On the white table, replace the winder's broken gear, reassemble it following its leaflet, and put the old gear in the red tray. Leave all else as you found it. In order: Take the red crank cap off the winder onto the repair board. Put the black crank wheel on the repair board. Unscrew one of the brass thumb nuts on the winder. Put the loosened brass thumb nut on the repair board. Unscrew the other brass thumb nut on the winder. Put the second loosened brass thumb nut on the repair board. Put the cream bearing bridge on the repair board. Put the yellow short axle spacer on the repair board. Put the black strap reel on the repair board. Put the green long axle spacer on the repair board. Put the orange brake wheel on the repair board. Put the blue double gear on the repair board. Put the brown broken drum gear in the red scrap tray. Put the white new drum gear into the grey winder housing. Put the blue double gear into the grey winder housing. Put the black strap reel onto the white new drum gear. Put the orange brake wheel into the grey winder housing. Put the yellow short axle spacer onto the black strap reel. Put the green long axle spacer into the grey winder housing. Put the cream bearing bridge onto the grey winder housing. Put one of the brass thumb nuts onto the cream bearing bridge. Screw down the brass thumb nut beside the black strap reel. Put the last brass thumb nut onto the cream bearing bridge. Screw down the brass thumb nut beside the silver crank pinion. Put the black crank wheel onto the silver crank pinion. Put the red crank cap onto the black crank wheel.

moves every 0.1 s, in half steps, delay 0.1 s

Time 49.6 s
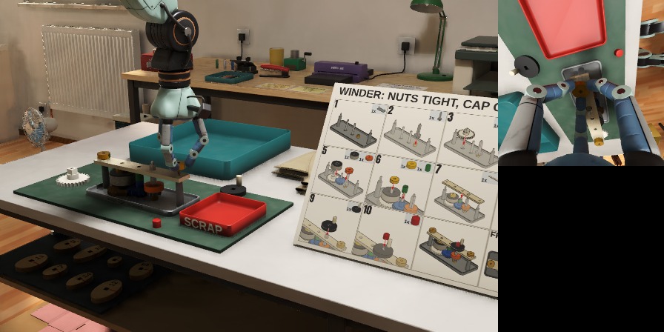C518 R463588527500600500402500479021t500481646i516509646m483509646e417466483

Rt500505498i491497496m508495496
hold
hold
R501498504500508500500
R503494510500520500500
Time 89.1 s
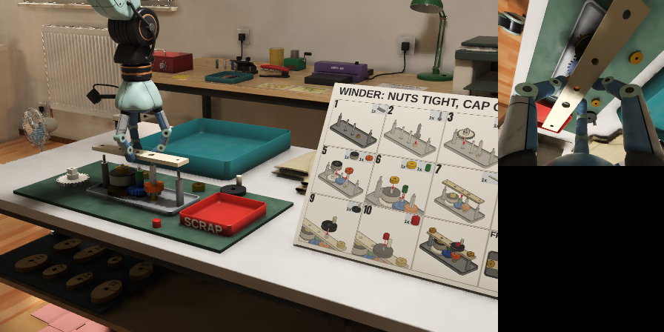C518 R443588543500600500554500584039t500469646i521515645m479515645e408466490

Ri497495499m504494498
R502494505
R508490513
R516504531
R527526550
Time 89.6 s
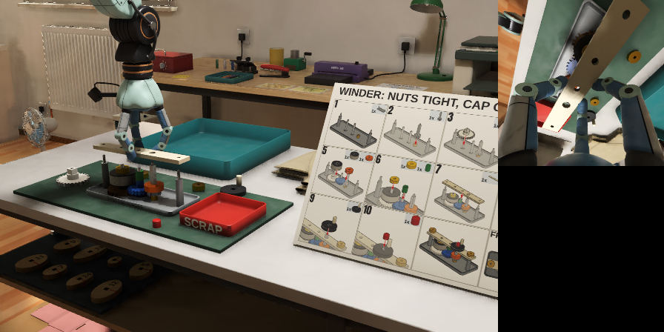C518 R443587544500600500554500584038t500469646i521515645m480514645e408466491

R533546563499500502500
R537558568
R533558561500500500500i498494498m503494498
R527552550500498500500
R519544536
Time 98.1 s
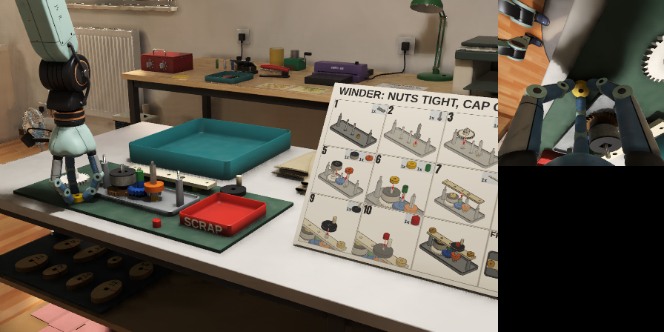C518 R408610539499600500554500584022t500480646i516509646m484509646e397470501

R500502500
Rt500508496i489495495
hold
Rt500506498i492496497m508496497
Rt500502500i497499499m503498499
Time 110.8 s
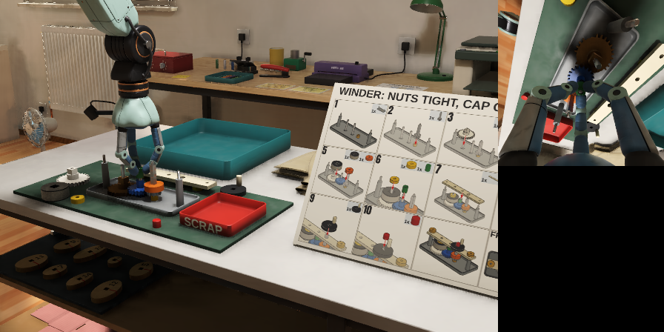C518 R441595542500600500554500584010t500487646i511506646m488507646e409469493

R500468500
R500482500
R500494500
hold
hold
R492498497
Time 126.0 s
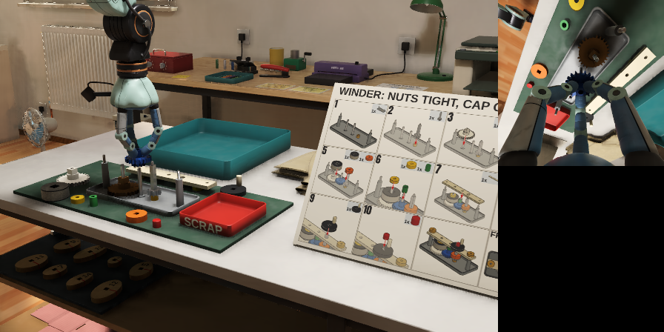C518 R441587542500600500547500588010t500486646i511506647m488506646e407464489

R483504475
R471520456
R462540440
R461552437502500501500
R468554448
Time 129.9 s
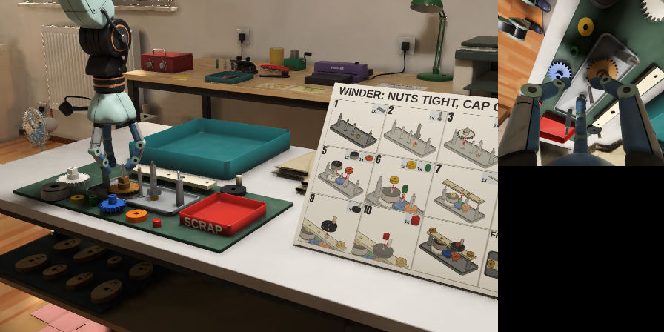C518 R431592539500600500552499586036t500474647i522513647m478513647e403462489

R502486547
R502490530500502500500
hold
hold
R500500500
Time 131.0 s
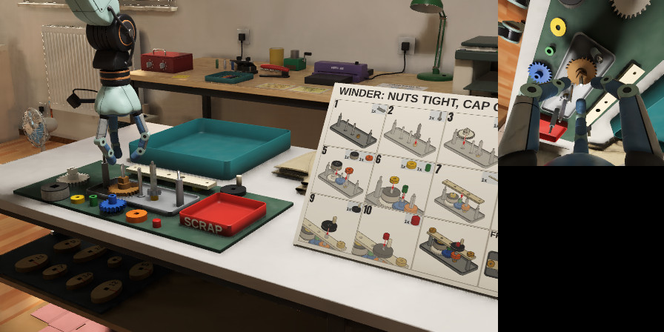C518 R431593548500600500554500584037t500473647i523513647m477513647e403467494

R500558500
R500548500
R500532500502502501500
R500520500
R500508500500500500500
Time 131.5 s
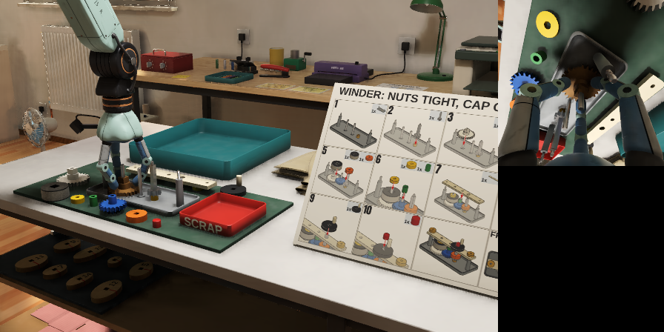C518 R431605548500600500555500584037t500473647i523513647m477513647e407475500

R500502500
hold
Rt500505500i495497500m504498500
hold
Rt500505500i495497500m504498500
Rt500505500i494497500m504497500
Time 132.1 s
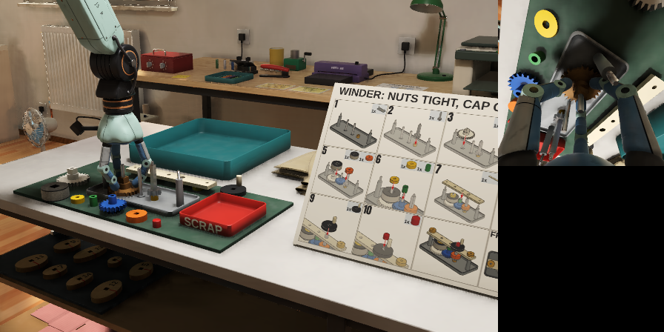C518 R431606548500600500555500584030t500477647i520511647m479512647e407475500

Rt500505500i495497500m504497500
Rt500505500i494497500m504497500
Rt500500499i499500499m505498500
Rt500504498i494496497m504498498
Rt500508496i489494494m509495495
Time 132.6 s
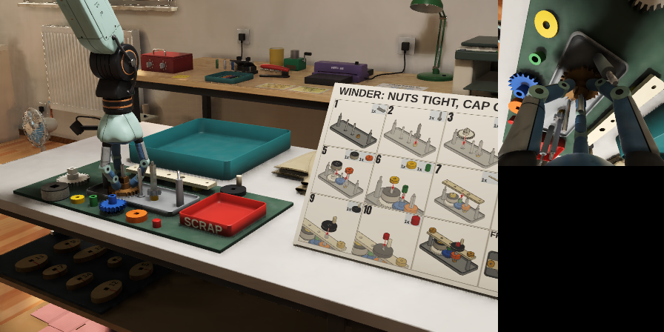C518 R431606548500600500555500584022t500480647i516509648m483509648e407475500

Rt500510496i487492493m510494494
R500498500t500508497i489494495m508496496
R500490500
R500478500
R500462500m508495496
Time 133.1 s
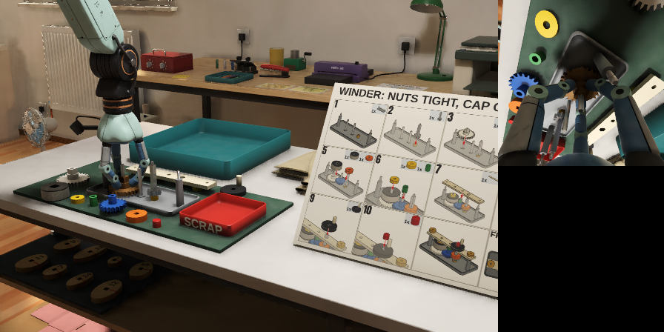C518 R431605548500600500555500584020t500482647i515509647m484509647e406474499

R500450500
R500446500
R500450500t500508496i489494494m509495495
R500464500t500509496i488493493m511494494
R500476500t500510496i487492493m512493494
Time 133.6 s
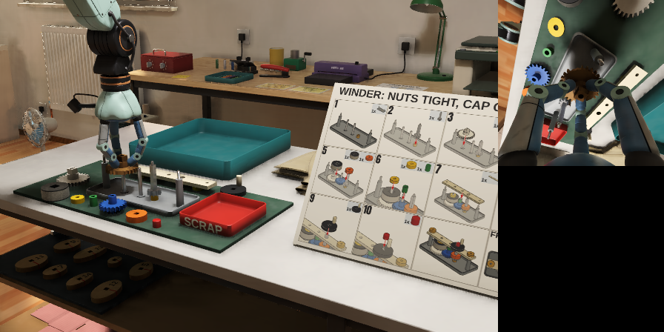C518 R431593548500600500555500584020t500482647i515509647m484509646e404468495

R502488501t500510496i487492493
Rm512493494
R500500500
hold
R500498500
R503488499
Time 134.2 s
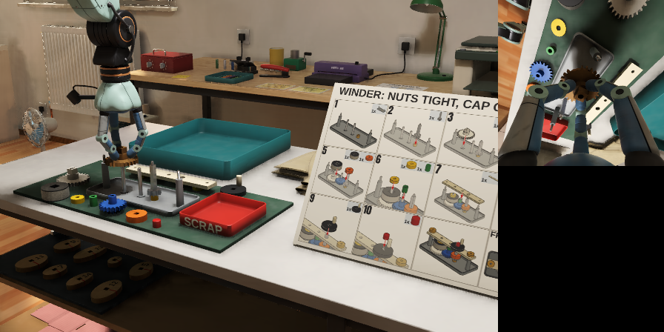C518 R431590548500600500555500584020t500482647i515508647m484509646e403466493

R511476493
R531470479
R553474466
R573484452
R583494447499500502500
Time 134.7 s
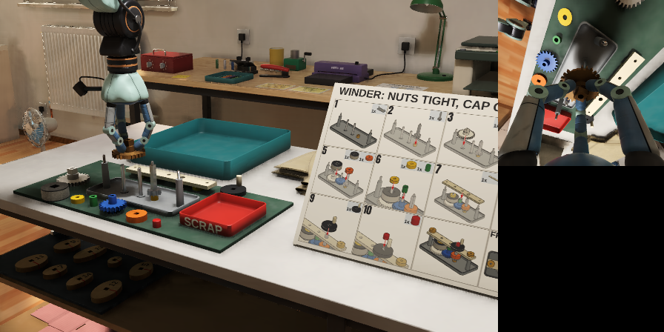C518 R437584544500600500555500584020t500482647i515508647m484509646e405463489

R588500444
R586504444
R586504444
R586504444
R586506444500500500500
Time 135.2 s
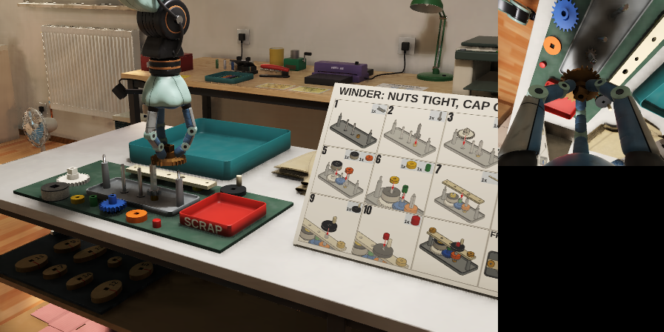C518 R463584527499600500555501584020t500482647i515508647m484509646e418465481

R583512445
R578528449
R566544458
R544556471
R525558483
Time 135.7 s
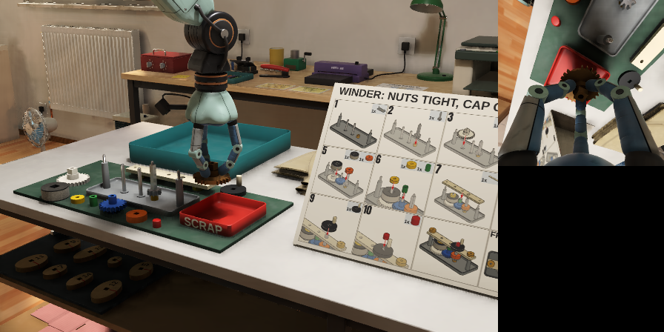C518 R482590515498600500555501584020t500482647i515508647m484509646e428471478

R511546493
R503528499
R500512500
hold
hold
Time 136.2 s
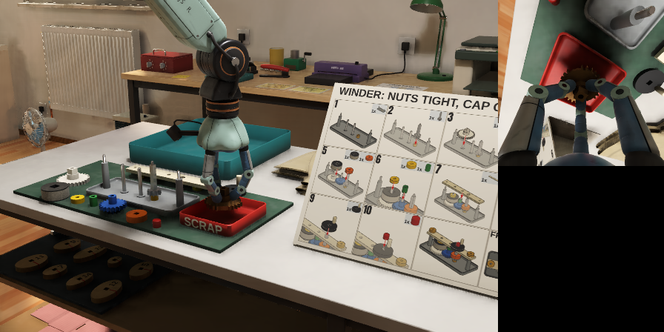C518 R485600513499600500555501584020t500482647i515508647m484509646e433478480

R500510500
R500520500
R500526500
R500526500
R498522499
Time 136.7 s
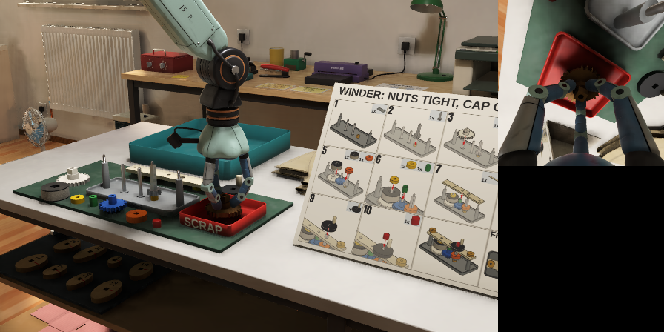C518 R485605513499600500555501584020t500482647i515508647m484509646e434481481

R500514500
R500506500
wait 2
Rt500505498i493496497m506496497
Rt500499500i499500500m501500500
Rt500498500i502501500m498501500
Rt500496500i504502500m496502500
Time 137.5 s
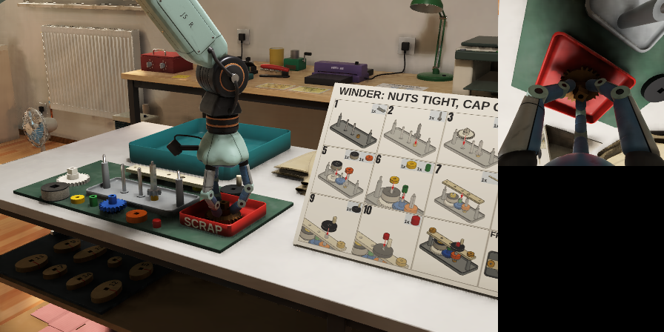C518 R485607513499600500555501584021t500481647i515509647m483509646e435482481

Rt500493500i508505500m493504500
Ri509505499
Ri508505499m497502500
Ri504502500
R500494500i500500501m499501500
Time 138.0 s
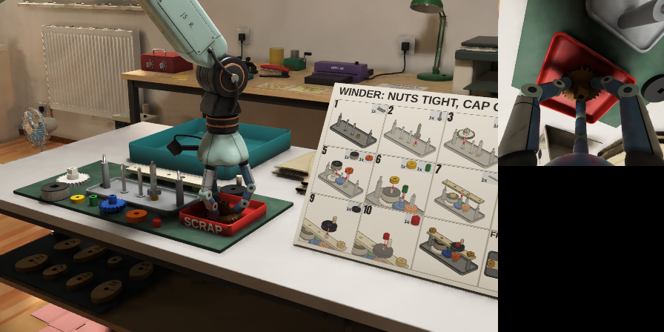C518 R485607513499600500555501584038t500473647i525514646m477513646e435482481

R500482500
R497458503i498499500m500501500
R492432506
R478422515
R460428528
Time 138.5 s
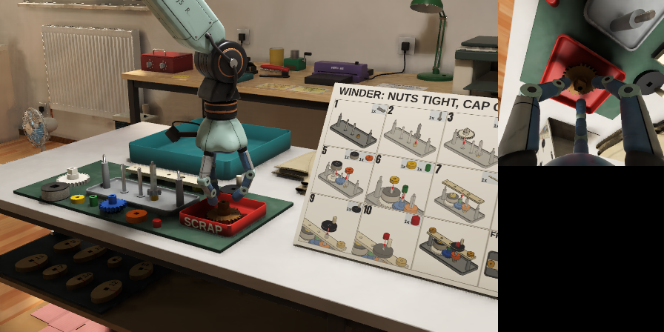C518 R484596514499600500555500584038t500473647i524514647m477514646e429473479

R441446540m500499500
R425470550
R415490554
R411498558
R411502558
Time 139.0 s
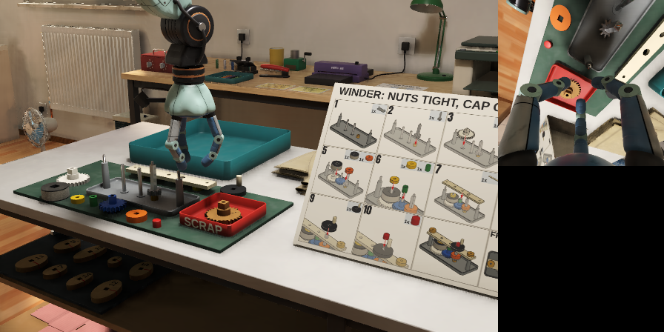C518 R465586526499600500555501584038t500473647i523514647m477513646e417466483

R409504559
R409504559500500500500
R411502558
R411502559
R409504559
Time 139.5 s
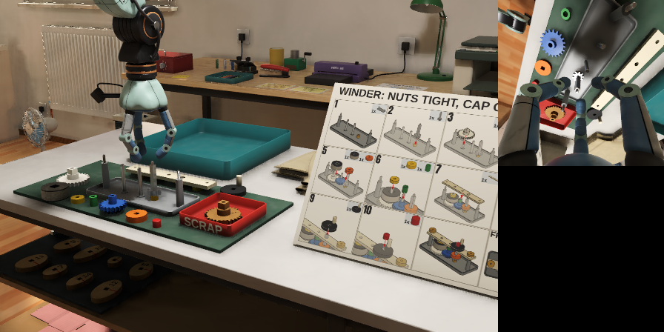C518 R443587540500600499555501584038t500473647i523514647m477513646e408464489

R409504559
R411504558
R413504558
R411504558
R411510558
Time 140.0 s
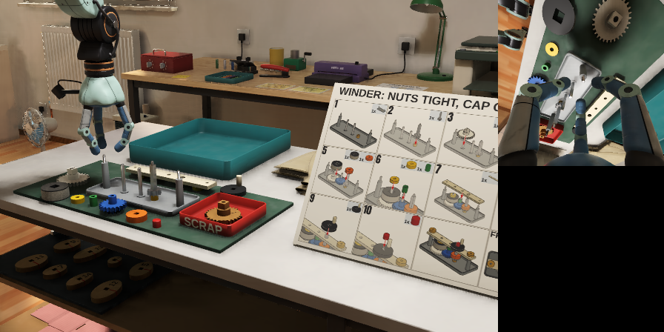C518 R419588556500600500555501584038t500473647i523514647m477513646e398466497

R417520555
R428534547
R451548531
R472550518503500499500
R489538507
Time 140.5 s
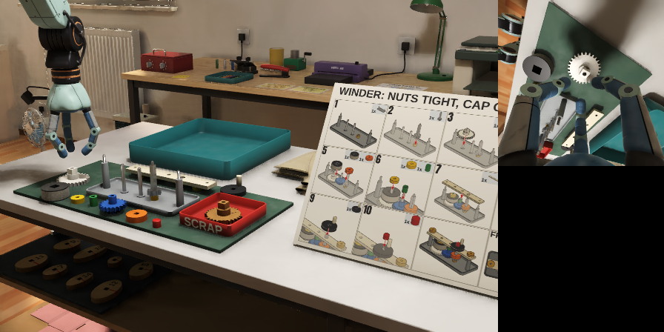C518 R399595569500600499555501584038t500473647i523514647m477513646e389474506

R497520501
R500508500
hold
hold
hold
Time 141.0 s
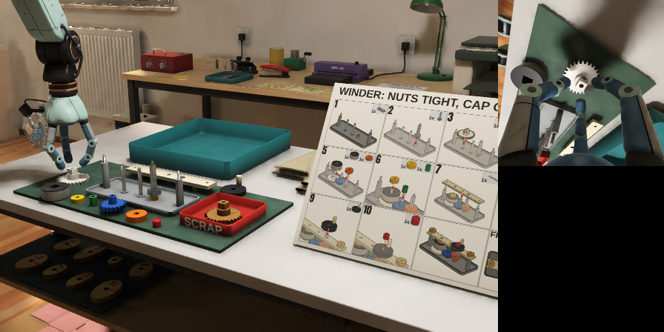C518 R397601570500600500555500584038t500473647i523514647m477513646e388477509

R500508500
R499516502
R499526502
R501530503
R502524501
R500514500
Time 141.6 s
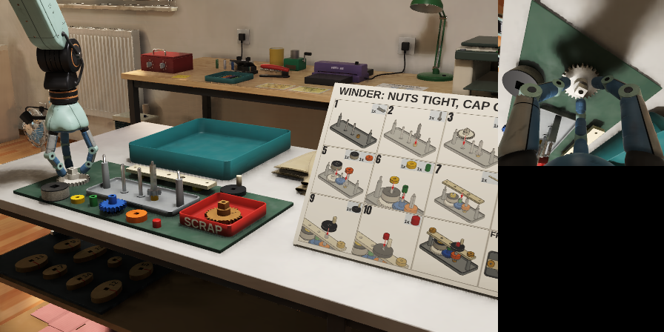C518 R397606571500600500555500584038t500473647i523514647m477513646e389481511

R498506499
hold
hold
Rt500506500i495497500m504498500
hold
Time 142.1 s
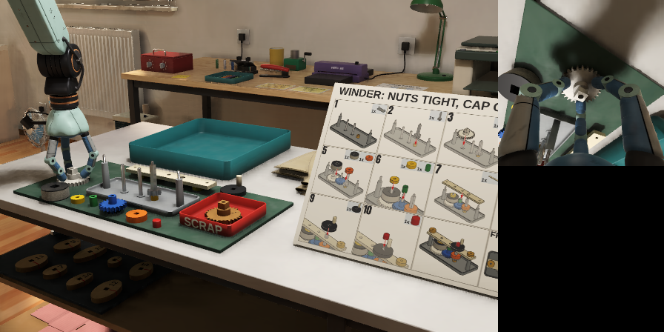C518 R397608571500600500555500584037t500473647i523513647m477513646e389482512

Rt500506500m504498500
Rt500506500i495497500m504498500
Rt500506500i495497500m504498500
Rt500503500i495497500m504498500
Rt500499499i498499500m500501500
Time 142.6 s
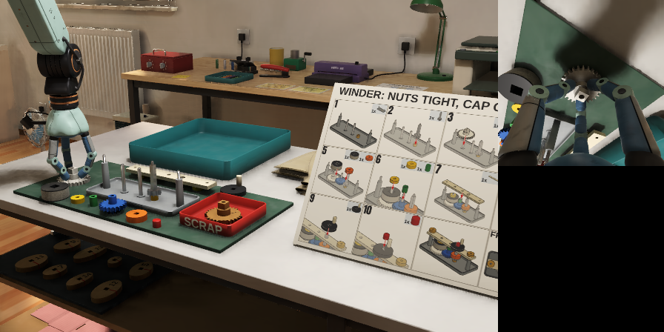C518 R397608571500600500555500584022t500482648i516509647m482510647e389482512

Rt500505497i495497497m505497497
Rt500509496i491495495m509494495
hold
hold
hold
R500488500
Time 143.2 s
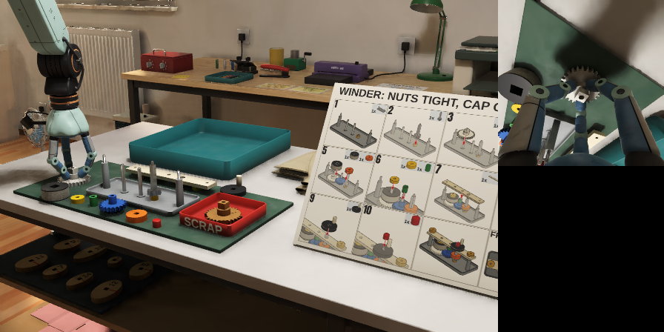C518 R397608571500600500555500584020t500484646i515509646m483510646e389482512

R503470499
R508446494
R517426489
R533422478
R553434464
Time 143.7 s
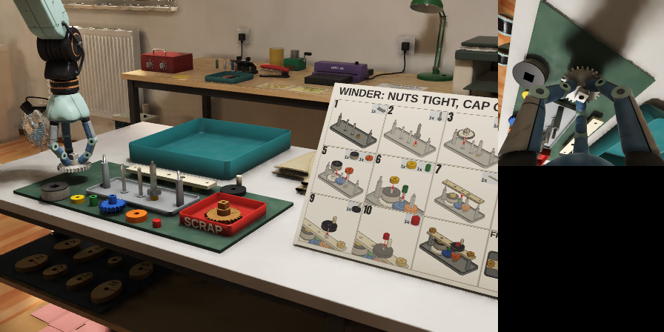C518 R400595569500600501555499584020t500484646i515509646m483510646e390472504

R572452453t500508497i490495495m510493495
R580474448
R583488445t500509496i489494494m511493494
R583494445m512492494
R573502452
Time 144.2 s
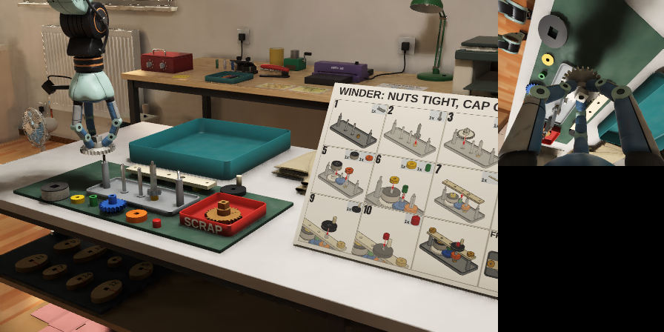C518 R420586555500600501555499584019t500484646i515508646m483510646e399464494

R556510463i488494494
R533516478
R517516489
R506510496
hold
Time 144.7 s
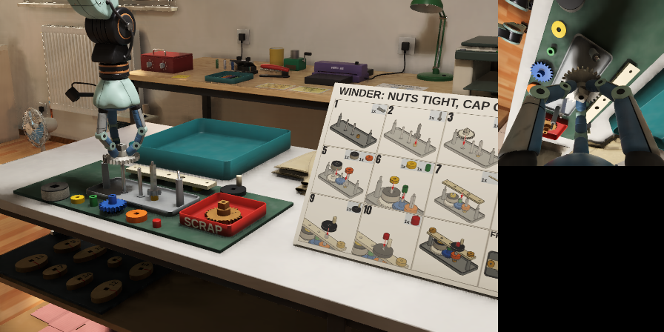C518 R431589548500600500555500584019t500484646i515508646m483510646e403465493

hold
R500500500
R498504499497504501500
R497510501496508501500
R497512501496506501500
R499510502
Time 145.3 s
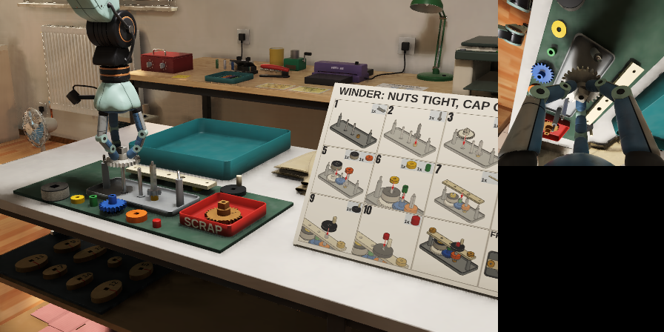C518 R431590548500600498557502582019t500484646i515508646m483510646e403467494

R500510500
R500512500
R500512500
R500510500
R500510500
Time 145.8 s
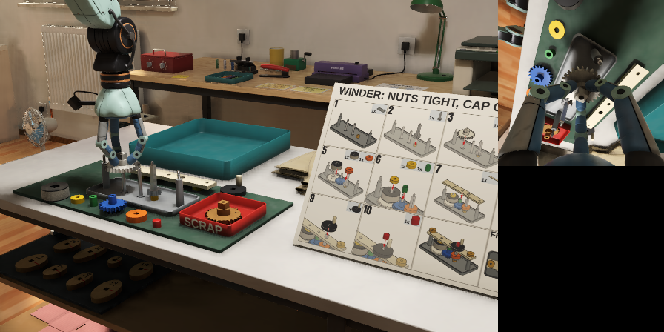C518 R431593548500600498558502582019t500484646i515508646m483510646e404469496

R500512500t500507498i492497497m509493496
R500512500
R500512500
R500512500
R500510500
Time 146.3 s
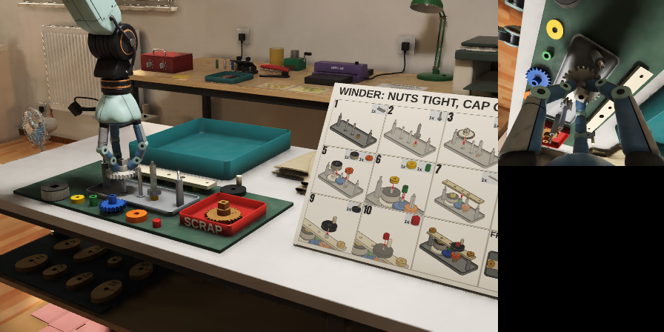C518 R430596548500600498558502582020t500484647i515509646m482510646e405470497

R500510500
R500512500
R500512500t499508496i491495495m510493495
R500512500m511493495
R500510500t499508496
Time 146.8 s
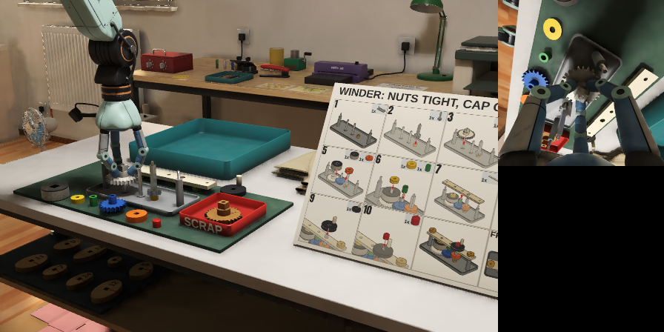C518 R430600548500600498558502582020t500484647i514509646m482510646e405472498

R500510500t499508496m511493494
R500512500
R500512500
R500510500
R501510498
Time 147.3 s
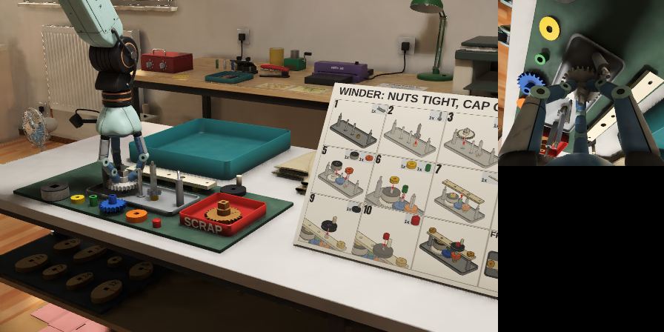C518 R430603548500600498558502582019t500484647i515509646m483510646e406474500

R500512500t499508496i490496495m511493494
R500512500t499508496
R500512500t499508496m511492494
R500508500t499509496i490495495m512492494
R500504500
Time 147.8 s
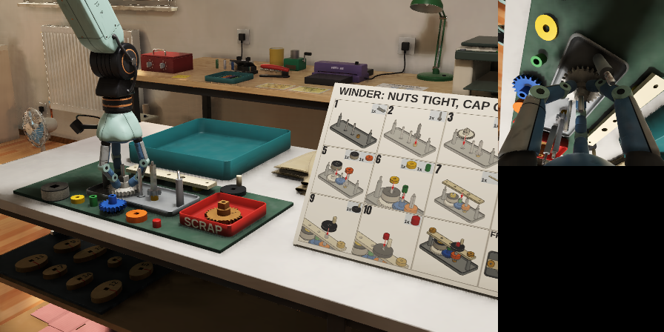C518 R430606548500600498558502582019t500484646i515509646m483510646e407476501

Rt499509496
Rt499509496i489495495
Rt499509496m513492494
Rt500505498i494497497m507495497
Rt500501500i499500500m501500500
Rt500498500i502501500m498501500
Rt500496500i503502500m497502500
Rt500491500i507504500m493504500
Rt500491500i508504500m493504500
Rt500494500i508504500m492504500
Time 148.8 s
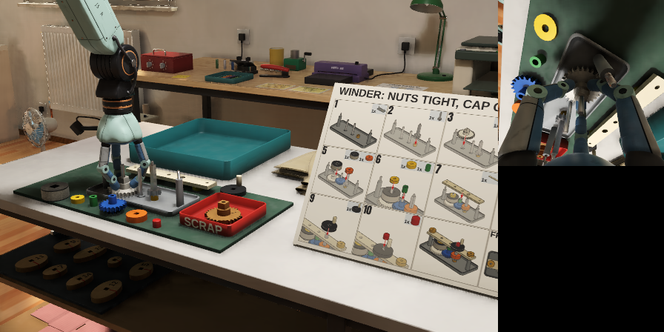C518 R430606548500600498558502582030t500477647i519511646m478513646e407476501

Rt500498500i506503501
R500496500i505503501m496502501
R500482500i503502501
R501462498i499500500m503499500
R499440496500498500500i497498500m505497500
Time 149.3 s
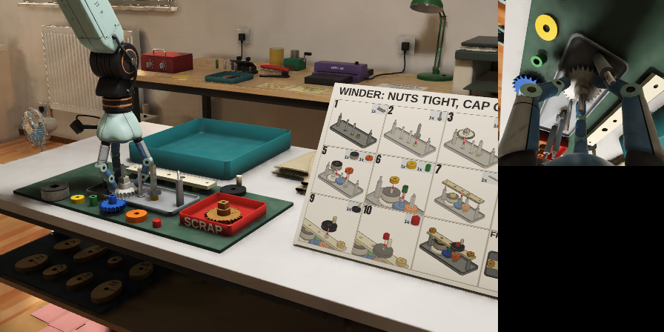C518 R430604548500600498558502582044t500473647i526515647m472516647e406473499

R498434487500494500500t500506500i496497500m509495500
R499446472502494501500i496497500m506497500
R500476453502494501500t500506500i495498500m505497500
R498508434500492500500i495498500m504498500
R499530425500490500500t500502499i498499499m502499499
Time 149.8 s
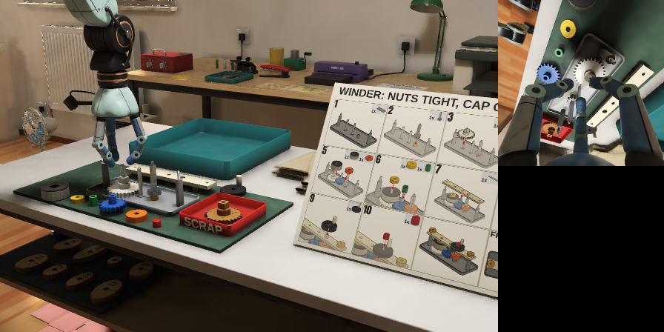C518 R430592542500600499554501584030t500479647i521512647m480512647e403464491

R498538429502492501500t500505498i494496497m507496497
R499534442500494500500t500499500i498499500m501499500
R499524461500494500500t500499501
R499514478
hold
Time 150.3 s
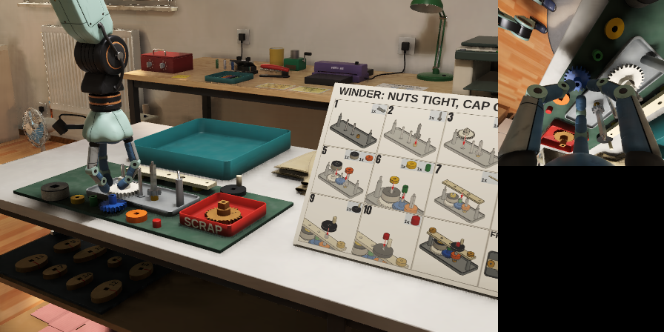C518 R430600526500600500548500588022t500481646i517510646m484509646e406463488

R499500497
hold
hold
R502510501
R502520501
